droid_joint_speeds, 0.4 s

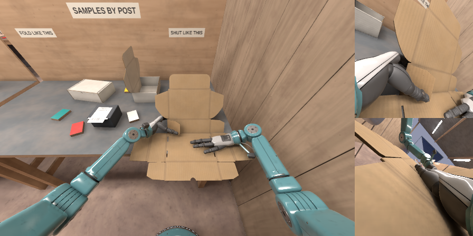R joints 35 20 -10 72 86 -89 -86, 497 -156 725, 0 45 -89, -1 89 45, 30, tips 56 104 74, 27 144 97, 5 154 102. L joints 39 19 -36 81 80 -29 29, 600 9 809, 0 -96 -29, -100 -1 4, 90, tips 15 7 124, 21 -99 125, 4 -98 125. Torso joints 217. Base. Head 0 45. Camera 187 0 1273, 71 0 -71, 0 -100 0

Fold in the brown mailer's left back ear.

[0.00, 0.00, 0.00, 0.00, 0.00, 0.00, 0.00, 0.84, -0.006, 0.002, 0.000, -0.002, 0.005, -0.002, -0.002, -0.001, -0.002, 0.05, -0.10, 0.04, -0.17, 0.24, 0.00, -0.40, 0.07, 0.000, -0.003, -0.001, 0.000, 0.000, 0.000, 0.000, 0.000, 0.000, 0.000, 0.000, 0.000, 0.000, 0.00, 0.00]
